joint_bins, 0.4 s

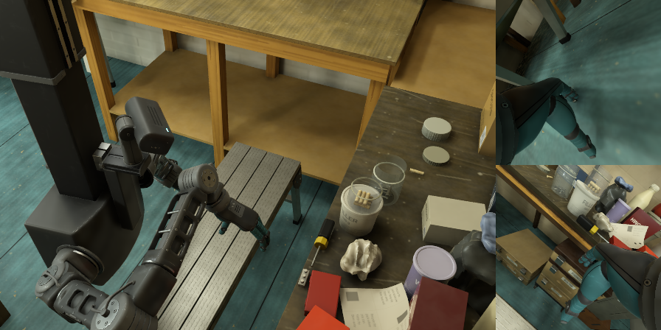R joints 122 27 -84 110 -93 95 -97, 438 -8 845, 0 0 -100, 100 0 0, 96, tips 15 -12 123, 21 106 124, 4 106 125, -13 107 122. L joints -14 36 -14 35 9 -2 47, 155 634 26, -22 7 -97, -83 -54 15, 96, tips 15 12 123, 22 -104 125, 4 -106 125, -12 -107 121. Torso joints 13. Base. Camera 640 -724 1832, -18 69 -70, 97 25 0

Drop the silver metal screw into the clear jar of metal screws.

128 128 128 128 128 128 128 255 128 128 128 128 128 128 128 128 128 128 128 128 114 122 147 141 119 126 123 255 128 128 128 127 127 128 128 128 128 128 128 128 128 128 128 128
